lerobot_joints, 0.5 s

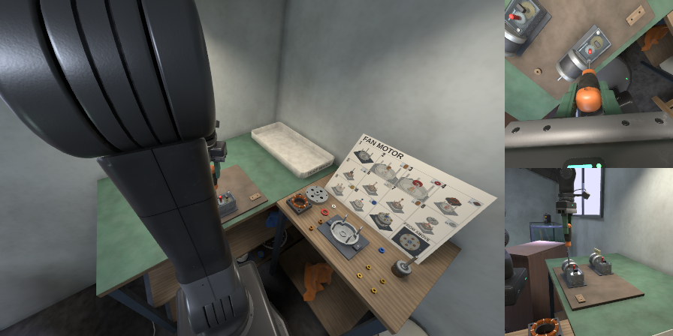R joints -1 8 102 0 69 26, 394 -61 1097, 1 0 -100, -43 -90 -1, 31. Torso joints 479. Camera -91 -29 1528, 71 -26 -66, -35 -94 0
{"j1.pos": -0.6, "j2.pos": 8.0, "j3.pos": 102.2, "j4.pos": 0.3, "j5.pos": 69.4, "j6.pos": 26.2, "grip.pos": 28, "t1.pos": 478.8}

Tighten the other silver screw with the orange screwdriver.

{"j1.pos": -0.8, "j2.pos": 8.3, "j3.pos": 102.2, "j4.pos": 0.2, "j5.pos": 69.4, "j6.pos": 94.0, "grip.pos": 0, "t1.pos": 478.6}
